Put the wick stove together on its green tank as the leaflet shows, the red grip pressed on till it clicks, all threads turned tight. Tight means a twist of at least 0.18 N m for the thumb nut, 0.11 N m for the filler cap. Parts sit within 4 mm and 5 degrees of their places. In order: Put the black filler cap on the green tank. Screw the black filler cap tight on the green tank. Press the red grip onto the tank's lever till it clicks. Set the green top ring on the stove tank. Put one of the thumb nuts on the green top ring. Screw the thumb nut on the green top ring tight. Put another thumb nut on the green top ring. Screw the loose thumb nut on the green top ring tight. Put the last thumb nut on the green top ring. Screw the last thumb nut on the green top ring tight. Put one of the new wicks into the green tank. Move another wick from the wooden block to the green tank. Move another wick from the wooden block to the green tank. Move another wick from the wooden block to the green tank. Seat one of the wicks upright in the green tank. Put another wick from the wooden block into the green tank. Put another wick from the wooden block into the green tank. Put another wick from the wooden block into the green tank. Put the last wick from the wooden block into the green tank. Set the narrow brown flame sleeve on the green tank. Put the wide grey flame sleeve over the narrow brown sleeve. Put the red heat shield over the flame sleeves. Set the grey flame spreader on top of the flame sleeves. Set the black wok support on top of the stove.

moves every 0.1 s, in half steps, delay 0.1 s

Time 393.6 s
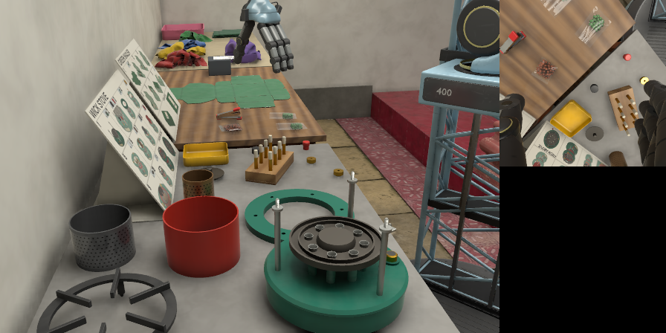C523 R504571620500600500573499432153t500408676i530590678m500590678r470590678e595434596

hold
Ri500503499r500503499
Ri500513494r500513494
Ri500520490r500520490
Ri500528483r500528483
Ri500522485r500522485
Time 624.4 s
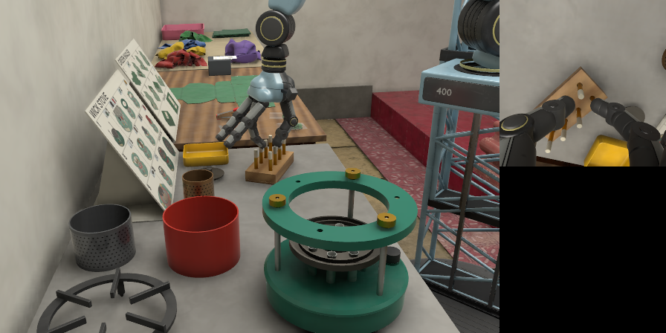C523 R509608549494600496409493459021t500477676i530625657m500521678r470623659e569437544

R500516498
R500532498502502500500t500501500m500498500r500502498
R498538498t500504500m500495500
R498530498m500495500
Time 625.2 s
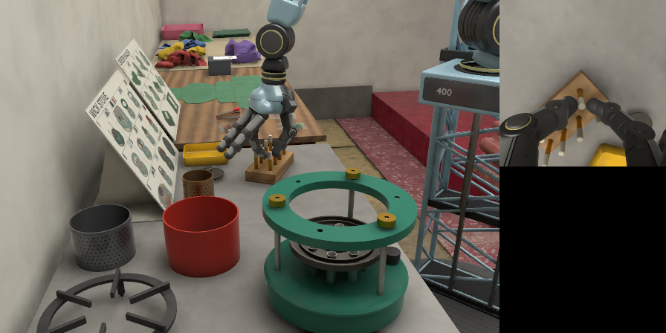C523 R509615549494600497409493460010t500482676i530625657m500515678r470622660e563441544

Rt500509496i500496503m500485493r500499500
Rt500515494i500492506m500476488r500496504
R500496500t500515494i500493506r500493506
R500484500i500492506r500493505
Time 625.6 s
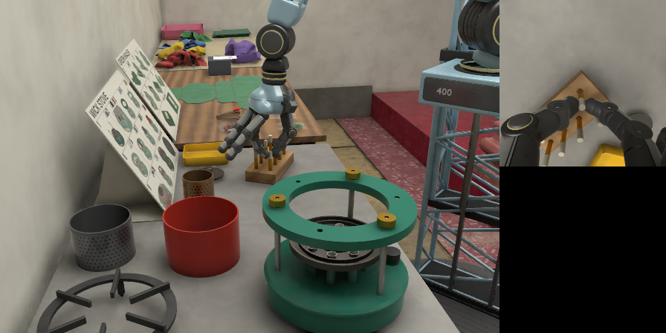C523 R509615549494600497409493460005t500484675i530622659m500512677r470620662e563441544

R500466500i500492506r500493505
R503444496t500513494i500492506m500479490r500493505
R502430490i500492505r500493505
R503426478500498500500t500513495i500492505m500480491
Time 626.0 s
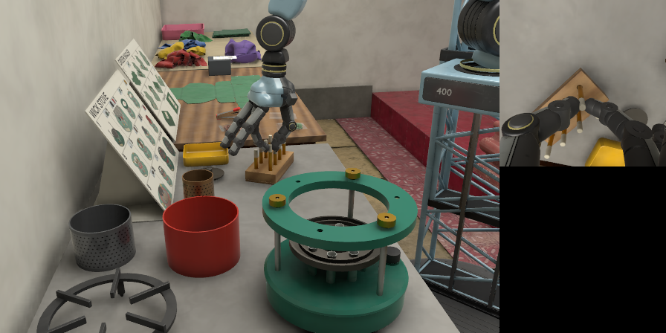C523 R509609548494600497409493460004t500485675i530612667m500511677r470610668e568437543

R505428466500496498500t500512495i500493504r500498501
R508432449500496498500i500493504r500501499
R511436431500494500500i500494503
R513442413500494500500
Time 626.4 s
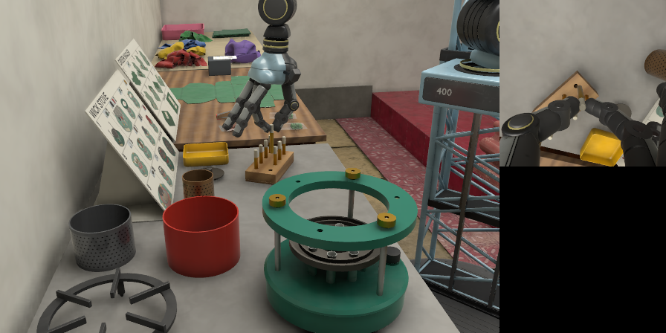C523 R510594542494600497410493458004t500485675i530603673m500511677r470604673e581430539

R515448399500492498500i500496502m500481491
R517458385500492498500
R519464377500492498500t500511495i500496501
R520466371500492500500
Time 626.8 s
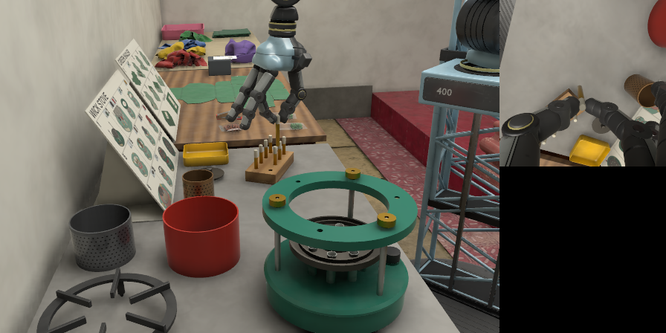C523 R513583522494600497412494453004t500485675i530597675m500511677r470603673e592425532

R520466370498490500500
R520466370498490500500
R520466369498490498500
R518466367500490498500
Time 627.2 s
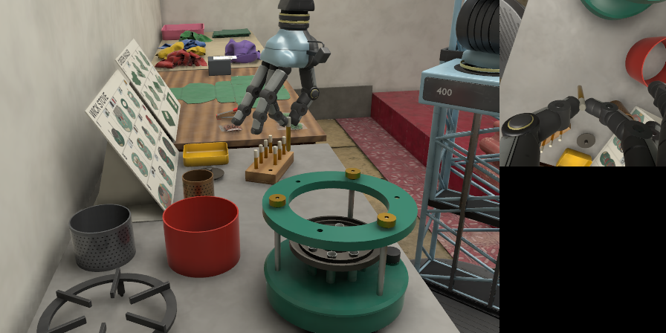C523 R517576495494600497415494448004t500485675i530594676m500511677r470603673e598424524

R520466368500490500500
R520466370498490500500
R520466371498490500500
R519470373498490500500
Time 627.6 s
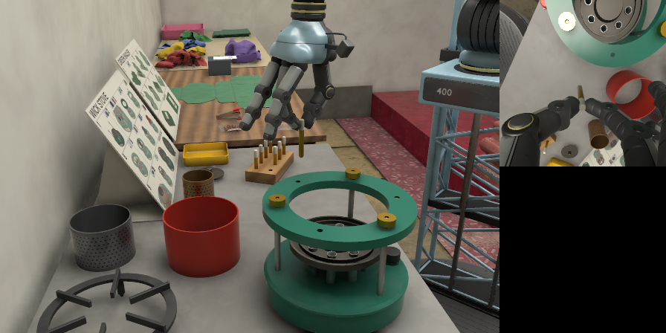C523 R521569468495600497419494442004t500485675i530595676m500511677r470603673e601425516

R519476375500492500500
R517486385500492500500
R516496395498492500500
R514508409498494500500
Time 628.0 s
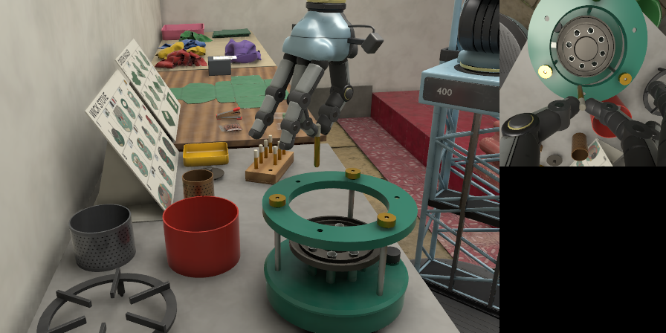C523 R525564443495600497423495437004t500485675i530595676m500511677r470603673e600428507

R512518421498494500500
R508534432
R506546444498496500500
R506560460
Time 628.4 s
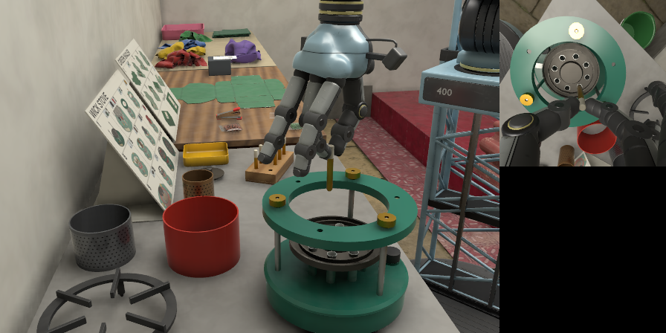C523 R527568426496600497425495434004t500485675i530595676m500511677r470603673e597433497

R504568472
R504566486500498500500
R503552496
R500530500
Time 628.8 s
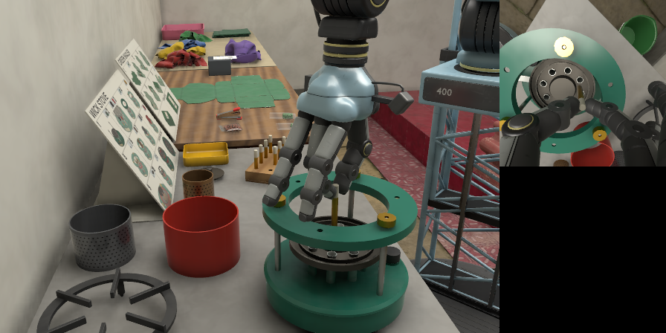C523 R528581419497600497426495433004t500485675i530595676m500511677r470603673e593439489

hold
hold
hold
R500514502497500504500
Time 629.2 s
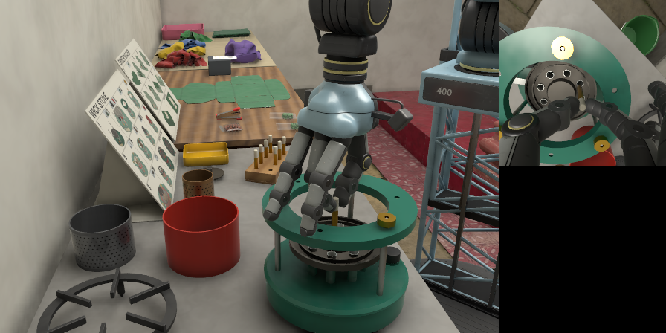C523 R529584419496600497426495432004t500485675i530595676m500511677r470603673e591441488

R502526502497500508500
R502528502497500506500
R502520500t500509496m500486494r500504498
R498516502t500503499m500495498r500501499
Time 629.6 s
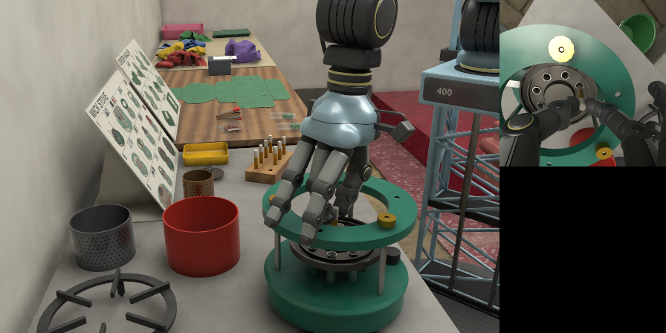C523 R529589419493600495427491433004t500485675i530595676m500511677r470603673e592441487

R500514502t500499500m500501500r500499500
R500508500r500499501
Rt500499500r500496502
Rt500499500m500500499
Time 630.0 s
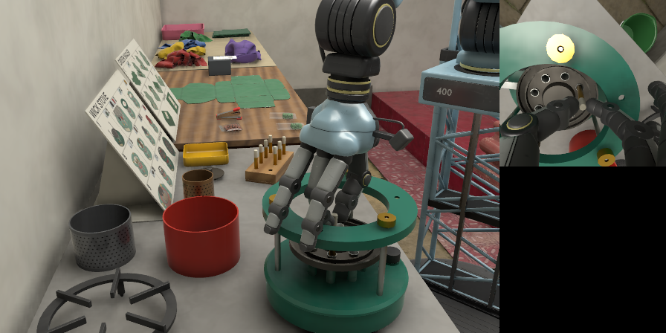C523 R529591419493600495427491433008t500483675i530595676m500514678r470603673e591442486

Rt500498500i500504498m500502500r500503498
Rm500502500
hold
Ri500511494m500502500r500509495
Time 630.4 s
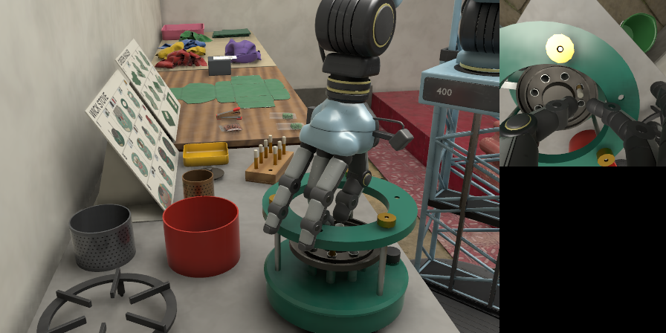C523 R529591419493600495427491433011t500481675i530598674m500515677r470604672e591442486

Ri500515492r500514490
Rt500500501i500520488r500514490
R500496500t500497501i500516489m500504501r500512491
R500482500t500496501i500511492m500504501r500507494
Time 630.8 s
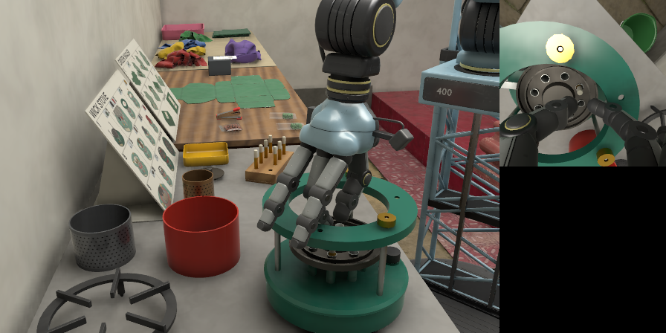C523 R529591419493600495427491433013t500481676i530616664m500517677r470619662e591442486

R499466504t500496500i500506495r500504496
R498450516500504500500m500502500r500503497
R493448531500508500500i500502498r500505496
R489456549500510500500i500501499
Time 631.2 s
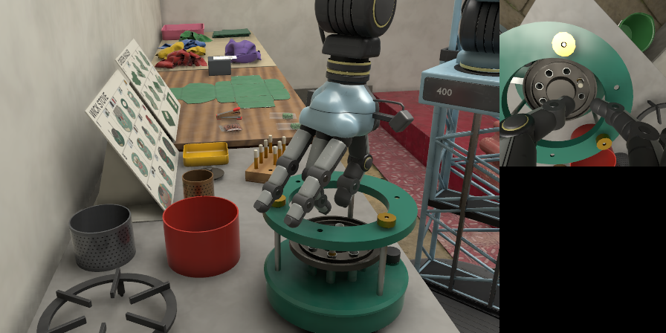C523 R528584421493600495425491434020t500477676i530624658m500520678r470621661e593439489

R486472569500514498500r500503497
R480490590500518498500
R477504610500524498500
R473514621500526500500
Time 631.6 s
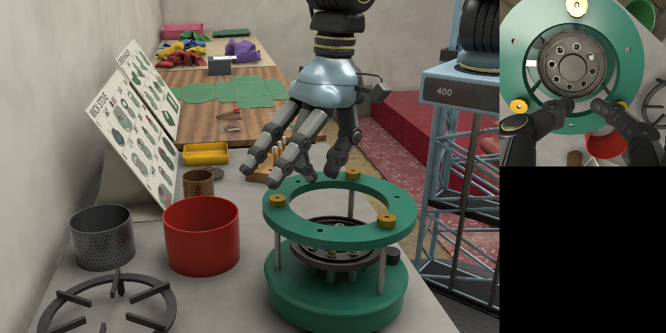C523 R525579437493600495419491443021t500477676i530624657m500521678r470624657e595434497

R473518625502526500500
R473520627502526498500
R473522627500528498500
R470520629500528500500
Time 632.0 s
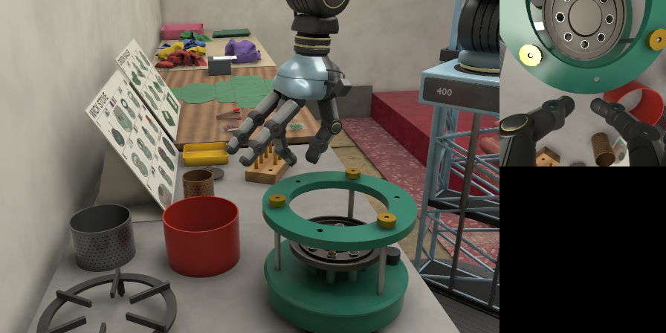C523 R519583462492600497409492459021t500477676i530624657m500521678r470624657e594430506

R472520629502526500500
R473522627502526498500
R473522627500528498500
R472522629500528500500
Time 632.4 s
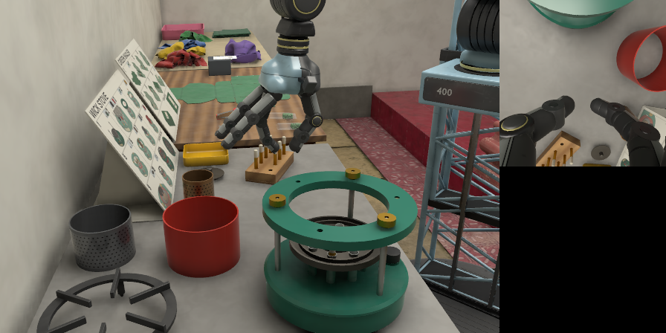C523 R513587489493600498403492477021t500477676i530624657m500521678r470624657e591429514

R472520629502526500500
R473522627502526500500
R471522627500528498500
R470520629500528500500
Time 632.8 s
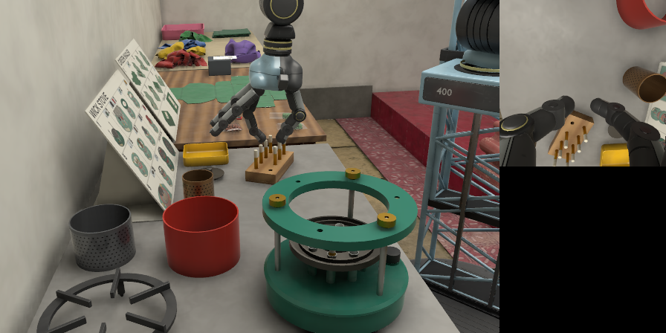C523 R508592515493600500400493497021t500477676i530624657m500521678r470624657e585430522

R471520627500526500500
R474524619500524500500
R475530610500524500500
R481540588502520500500
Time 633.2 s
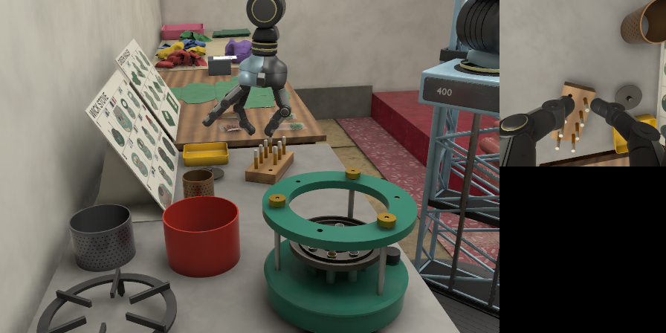C523 R502596541493600500401493515021t500477676i530624657m500521678r470624657e576433531

R486548563502514500500
R493552531
R498544512
R502524500
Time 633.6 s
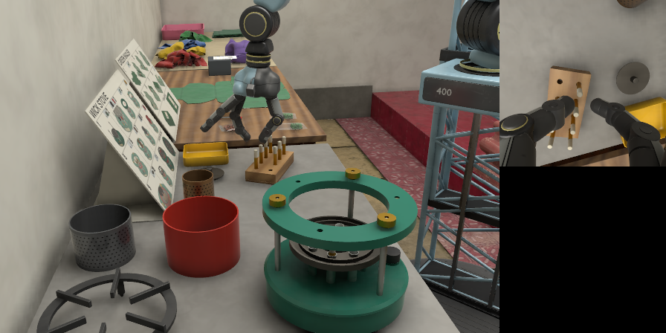C523 R499605552494600501403494524021t500477676i530624657m500521678r470624657e567439537

hold
R502500500
hold
R500506500
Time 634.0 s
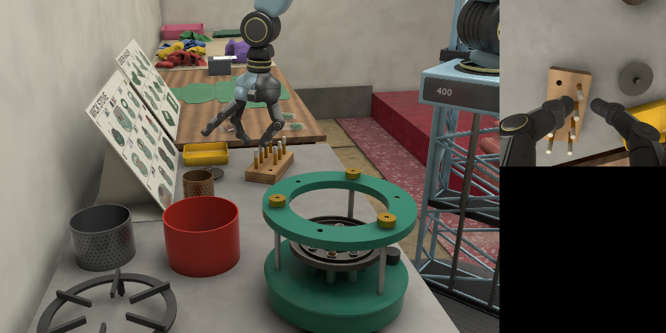C523 R499608552493600501403493523021t500477676i530624657m500521678r470624657e564441537

R500520500
R500532500t500502500m500497500
R500534500t500505500m500495500
R500526500m500495500
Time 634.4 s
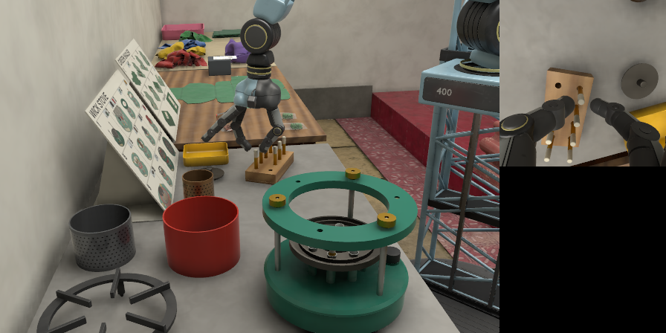C523 R499613552493600501403493523019t500478676i530624657m500520678r470624657e562443537

Rt500505500m500495500
Rt500505500m500496500
Rt500504499i500499501m500493498r500499501
R500500500t500511495i500494505m500482492r500494505
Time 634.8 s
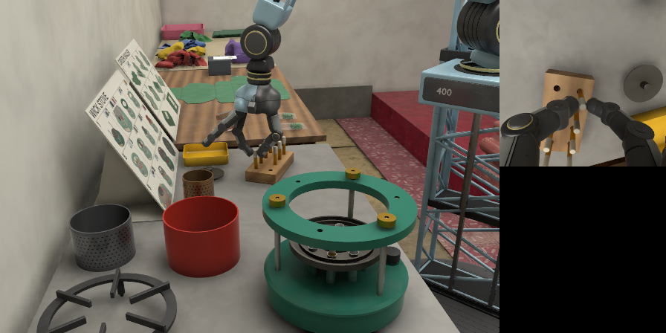C523 R500615552493600501403493523008t500483676i530624657m500514678r470624657e559445538

Rt500514494i500493506m500477489r500493506
Ri500492506m500481491r500492506
R502494500t500512495i500492506r500492506
R500482500i500492506m500482492r500492506
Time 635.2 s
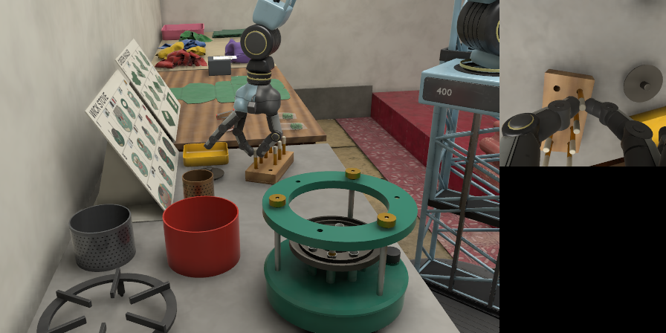C523 R499615552493600501403493523004t500485675i530616664m500512677r470617663e559445538

R500464498i500492505r500492505
R502450488500502500500i500492505r500492505
R508442471i500492505m500483492r500492505
R515442440500506500500i500492505r500492505
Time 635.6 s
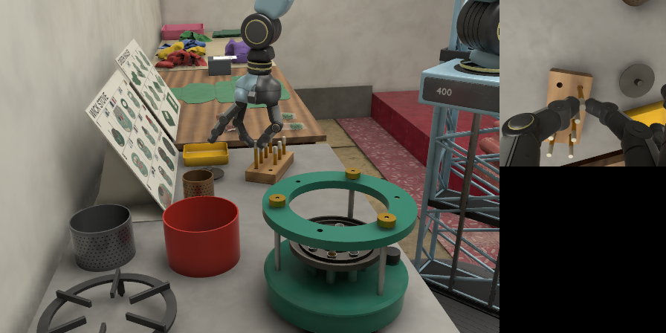C523 R500607551493600501403493524004t500485675i530607670m500512677r470607670e564441537

R522444408498508500500t500511496i500492504r500492505
R527446389498510502500
R530446381496510501500i500496502r500496502
R531446379496510499500i500496502m500483493r500499500
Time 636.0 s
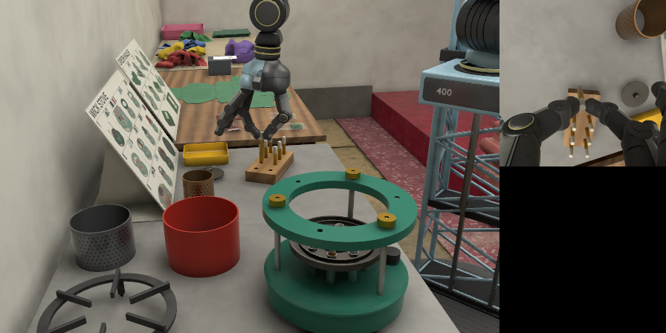C523 R504596532492600500405492530004t500485675i530598675m500512677r470599675e576434527

R529446379496508499500m500484493r500499500
R529446379498508500500t500510496r500499500
R531446379498510502500i500499500m500485493r500497501
R529446379496510501500t500509496m500486494
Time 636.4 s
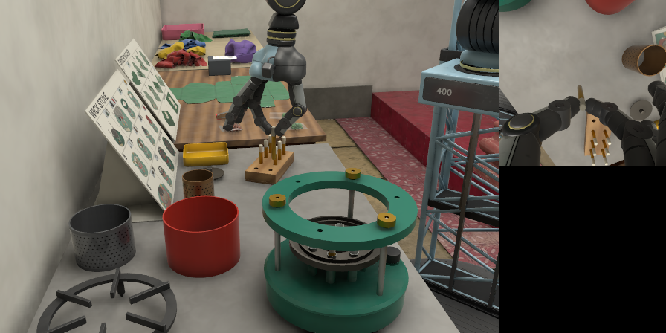C523 R510584507491600499407492536004t500485675i530595676m500512677r470596676e591428518

R529446379496510501500
R529446379496510499500
R531448379496510499500
R528450383496510501500
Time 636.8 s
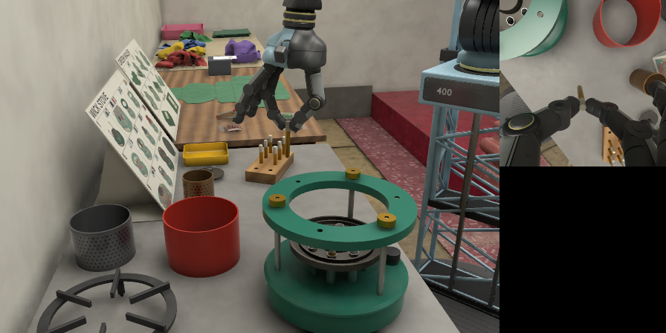C523 R516573482490599497410492544004t500485675i530594676m500512677r470595676e603425512

R527456387498508502500
R526468393498508500500
R523480400498508500500
R519494414496506501500e514512462
